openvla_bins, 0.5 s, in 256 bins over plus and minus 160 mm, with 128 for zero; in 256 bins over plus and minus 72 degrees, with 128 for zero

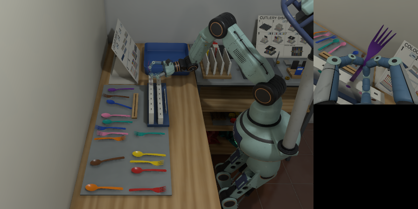R -47 -180 1656, -97 23 -5, -18 -62 76, 6, tips 0 -14 132, 7 6 129, -7 6 130. Base. Camera 1973, 2 -76 -65

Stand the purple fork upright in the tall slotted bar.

128 134 133 128 128 128 0 128 128 128 128 128 128 128 128 128 128 128 128
